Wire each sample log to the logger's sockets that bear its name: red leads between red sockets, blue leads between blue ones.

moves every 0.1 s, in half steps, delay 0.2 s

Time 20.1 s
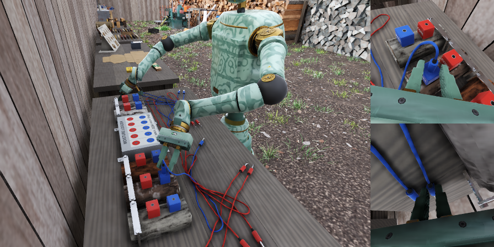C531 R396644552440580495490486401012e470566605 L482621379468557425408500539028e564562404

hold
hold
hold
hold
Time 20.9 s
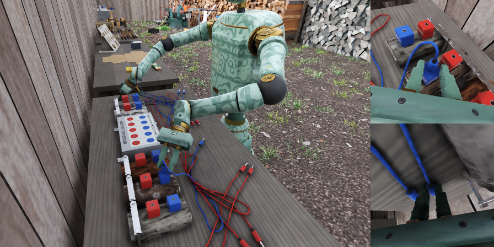C531 R396644552440580495490486401012e470566605 L482621379468557425408500539028e564562404

R502434495498502496500 L522462547511500495500
R506420489500508494500 L527458556524500490500
R513420473498520484500 L529468559539500484500
R520434459496532474500 L530482557547500478500e513466490
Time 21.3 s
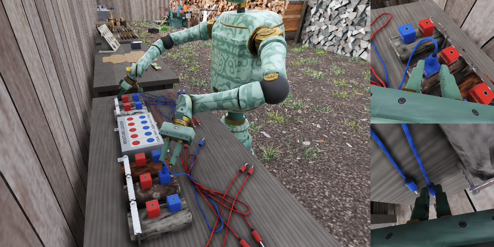C531 R397635552441581495489486402012e469560608 L485615387469562428408500539028e567559402

R527446444493540466500 L531492559553500476500e510468492
R533452434491544463500e485466411 L536500565555500477500e508476494
R540454425487546462500 L539506575557500476500
R544456419485546463500 L544512579557500475500
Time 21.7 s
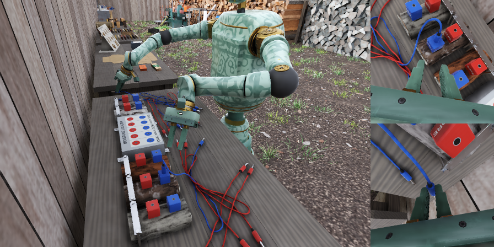C531 R401622543457590504464487408012e466553595 L491612399480586453408500540028e570553400

R548464413481546465500 L544518581555500475500
R550466410477546466500 L544524579555500477500
R553470409474546469500 L543530578557500476500
R555474408471544473500 L542532576557500475500
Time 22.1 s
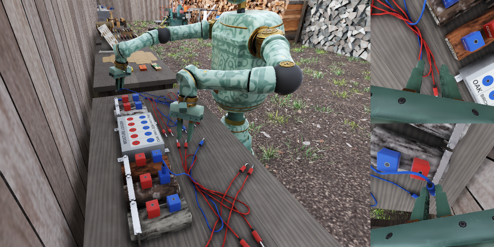C531 R410614525484599502433491427012e467550577 L500615415496599490408500540028e572553400

R557478407469544476500 L538536571555500475500
R556482410467544479500e501496493 L534540562555502475500
R557484414464544480500 L530544551555502475500
R558488415463544483500 L524544542553500476500
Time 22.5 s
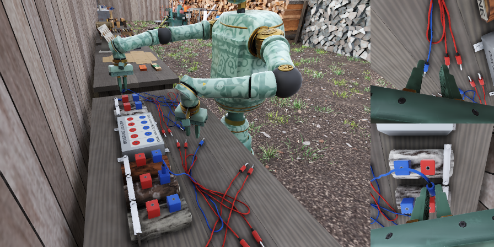C531 R422608506502599484411494454012e468549570 L508622430513595529409500541028e570557401

R556494421461544488500 L516540528543500482500
R555498423459544491500 L509532518530500488500
R552502431459544495500 L506518508515500494500
R550506438459544500500
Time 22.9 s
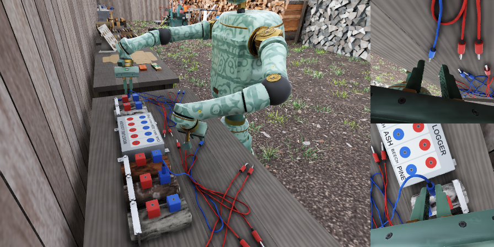C531 R434606488503591458401497487012e467552576 L512631438527576559409500542028e565565404

R547512446458544504500
R544518454459542506500
R540528460463538509500
R535538464469532508500
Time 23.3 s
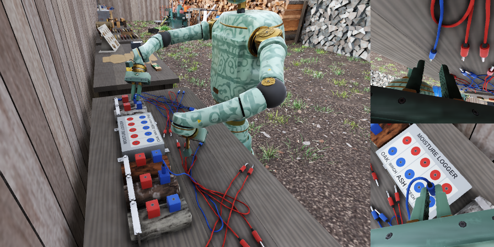C531 R444608476486575436402498520012e467558582 L513633438528573562409500542028e565565404

R522538476481520506500
R510534487491508504500
R503520497
hold
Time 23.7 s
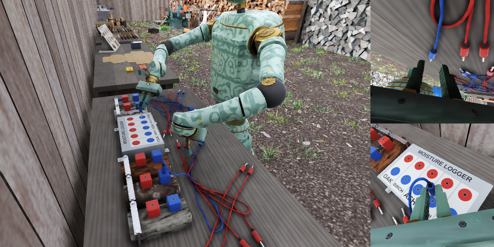C531 R450616469470562427408500538012e471571581 L513633438528573562409500542028e565565404

R501500502
hold
hold
R504502500
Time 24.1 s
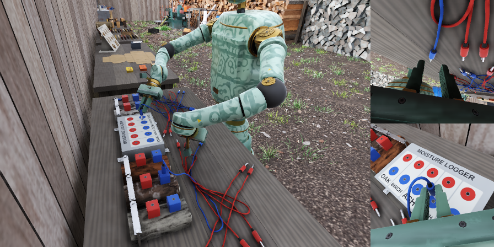C531 R450617469469561427408499538012e471572581 L513633438528573562409500542028e565565404

R509506501
R511508500
R511510500
R506512500
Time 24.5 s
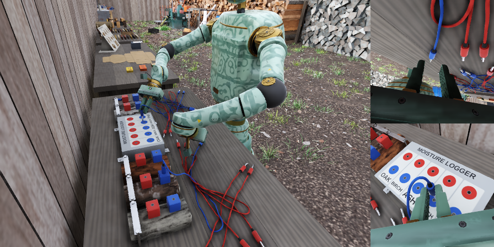C531 R452619469469561427408499538012e472574581 L513633438528573562409500542028e565565404

R504516500
R503520501
R500520500
R500512500
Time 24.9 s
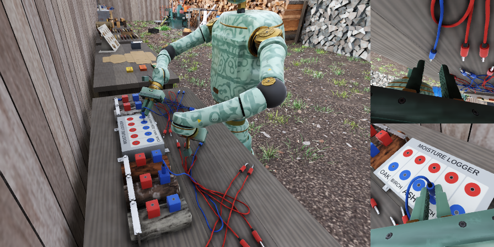C531 R453622469469561427408499538012e473576581 L513633438528573562409500542028e565565404

hold
hold
hold
R502512499
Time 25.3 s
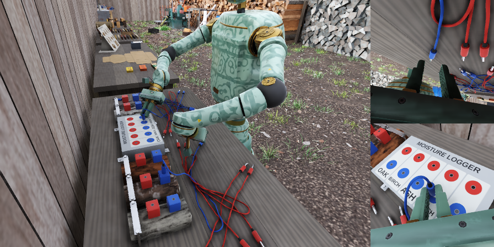C531 R453623469469560427408499538012e474577581 L513633438528573562409500542028e565565404

R502522499
R500532500
R500540500
R502540499
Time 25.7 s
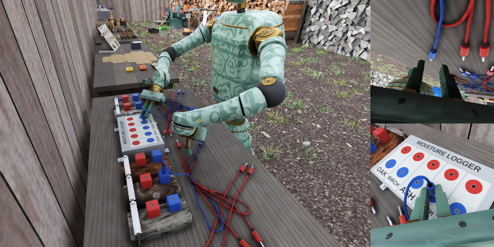C531 R453625469469559426408499538013e474579581 L513633439528574562409500542028e565565404

R502536499
R502534499
hold
hold
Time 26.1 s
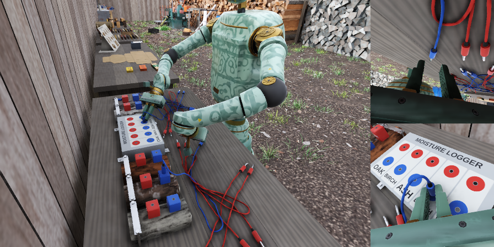C531 R452627469468557425408499539013e476581581 L513632439528574562409500542028e565565404

hold
R502520499 L504516516502498499500
R502510499e492482490 L513532531501496497497
R502508499 L514540535
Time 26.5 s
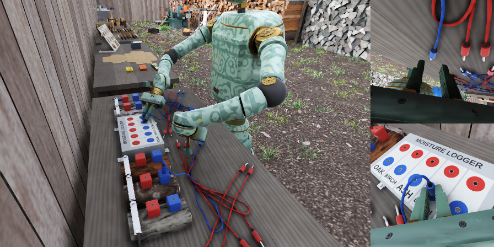C531 R452627469468558425408499539012e476581581 L514634440528573562409500541028e565566404

L511536528
L509532518
L506526508
L501516502
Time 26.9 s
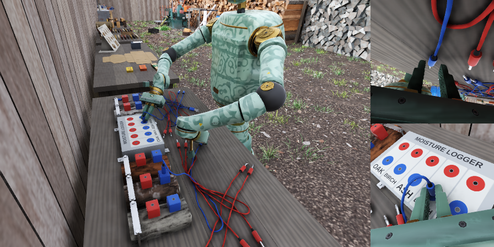C531 R452627469469560426408500538012e475579581 L516642446528573563408501540025e566570406

R502506499
L500500500
R502506499504500498516 L500500500500500500494
hold
